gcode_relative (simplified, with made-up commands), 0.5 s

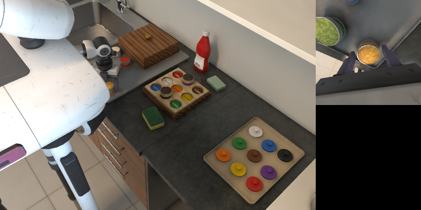R 469 284 37, 0 0 -100, 71 -71 0, 68. Base. Camera 52 -574 951, 43 51 -75, 77 -63 1

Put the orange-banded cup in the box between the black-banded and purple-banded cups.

G91 G1 X1.5 Y-1.3 Z4.9 A0.0 B0.0 C0.0 S40.3
